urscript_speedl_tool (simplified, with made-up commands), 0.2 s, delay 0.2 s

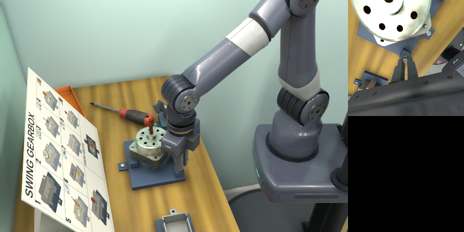R 9 728 696, 0 100 1, 53 -1 85, 9. Base. Camera 791, -1 63 77, 100 1 0

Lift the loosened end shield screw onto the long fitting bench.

speedl(in_tool([-0.005, -0.002, 0.020, 0.00, 0.00, 0.00]), a=5)
rq_move(244)
set_base([0.000, 0.000, 0.00])
